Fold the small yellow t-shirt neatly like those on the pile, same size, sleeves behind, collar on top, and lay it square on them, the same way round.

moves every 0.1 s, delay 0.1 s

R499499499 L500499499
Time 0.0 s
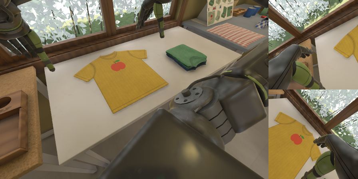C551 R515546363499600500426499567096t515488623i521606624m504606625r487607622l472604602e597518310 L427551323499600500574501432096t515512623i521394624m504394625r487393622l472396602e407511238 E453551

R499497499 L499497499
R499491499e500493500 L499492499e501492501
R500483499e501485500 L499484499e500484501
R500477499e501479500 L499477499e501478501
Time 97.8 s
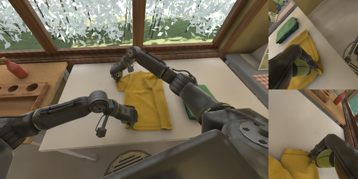C552 R472628370498600500400498497000t513546623i521550625m503548625r488547622l472549609e553588323 L495632297499600500400499498000t513455625i521451625m504451626r487453622l473451609e401584271 E480552

R498488503 L501494499
R498489503 L501494499t504478491
R499490502 L500495499
R499491502t502499501i500499500m501501500r500504500l500504500 L500496499
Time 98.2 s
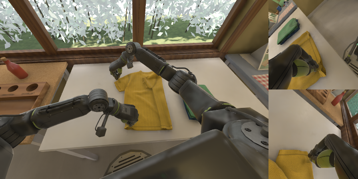C552 R472624371498600500400498497000t513546623i521550625m503548625r488547622l472549609e552585325 L495629297499600500400499498000t513455625i521451625m504451626r487453622l473451609e402583272 E480552

L500497499
Lt502502499i500498500m500499499r500496500l500496500
Rt501500499i500498499m500501499
Rt501499500i500499500m500501500 Lt502502500
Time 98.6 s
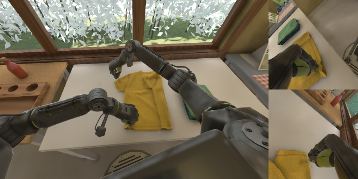C552 R472622372498600500400498497000t514544624i522552626m504550626r488551622l472553609e551584325 L495628297499600500400499498000t513456625i521449626m504450626r487451622l473450609e401583272 E480552

Rt501500499i500498499 Lt501497499i500502500
Rt501501499 Lt501495499m500501500
Lt501496499m500501500
Rt501502499i499497499m500499499 Lt501498499
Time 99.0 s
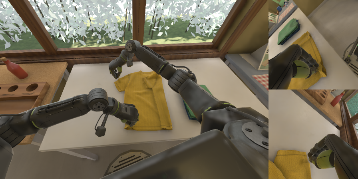C552 R472622372498600500400498497000t514544623i522552626m504550625r488551622l472553609e551584325 L495628297499600500400499498000t514456624i522448626m504450625r487449622l473448609e401583272 E480552

Lt501499499i499502499m500500499
hold
Ri500498499 Lt501497499
Rt500501499 Lt501496499i500502499m500501500
Rt500499500i501500500m500502501r500502500l500502500 L500499499500498500500t501498499i501500500m500499501r500498500l499498501
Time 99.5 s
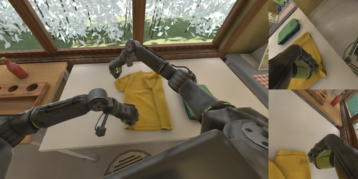C552 R472622372498600500400498497000t514544623i522552626m504550625r488551622l472553609e551584325 L495628297499600500400499498000t514457624i521449626m504450625r487449622l473448609e401583272 E480552

R501500498501499500500t500488502i501510502m499512502r499511501l498510501 L500499500500494500500t501510500i501490501m500491501r500489501l497489502
R501501498501498500500t500475502i501521502m499523502r499522500l499521501 L500498500500492500500t501523501i502479501m499480501r500478501l499480501
R501502498500497500500t500472501i500524500m500525500r500524499l501524500 L499498500500491500500t500527501i500478501m500478501r500476500l501481500
R501502497500496499500t500481499i499518499m501516499 L499498500500491500500t500520500i499484499m500486499l502484499
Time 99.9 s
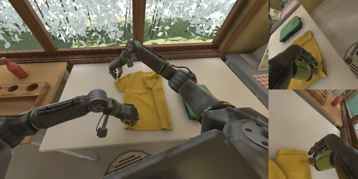C552 R472623372498600501400498495012t514534625i523561627m503561627r487561623l470563610e551584325 L495628297499600500400499491010t515465624i523440627m504441626r487439623l470437611e401583271 E480552

R502502497500496499500i498509498m501508499 L499498500500491500500i498491499m501490499
R502502498500496500500t501498500 L499498500500491500500t500503500l500494499
R502503498500495500500 L499499500500491500500t501500500l500497499
R503503497500495499500l500501500 L500499500500491500500
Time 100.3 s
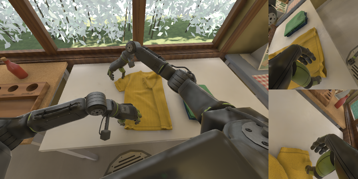C552 R473624371499600500401499489048t514515624i522578626m504578626r487578621l472579610e551584325 L495628298499600500403499477047t514485624i521423626m504424625r487422622l472421610e400584270 E480552

R503503497500495499500i500499500 L500498500500491500500
R502503497500495500500t500501500 L499498500500491500500
R502503497500495500500 L499498499500492500500
R502503497500495499500 L500499499500492500500
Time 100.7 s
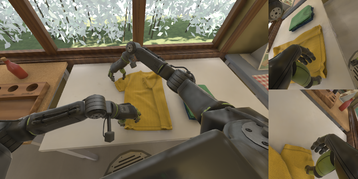C552 R474626370499600500402499481047t515515624i521578626m504578626r487578621l472580610e550584325 L494627298499600499407499463047t515484624i521422626m504422625r487422622l472420609e400586269 E480552

R502503497500495499500 L500502500500493500500
R502503497500495500500 L500504500500494500500
R503503497500496500500 L500504500500495500500
R503503497500496499500 L500504500500495500500
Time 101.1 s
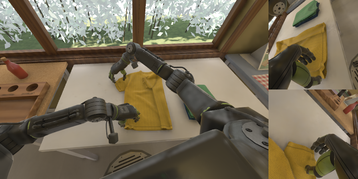C552 R475628370500600500403500474047t515516624i521578626m504578626r487578621l472580610e549584325 L494628298499600499412499453047t515484624i521422626m504422625r487422622l472420609e400588267 E480552

R502503498501496499500 L501504500500494500500
R501501498501497500500 L501504499500494500500
R502501498500497500500 L500504499500495501500
L500503500500496501500
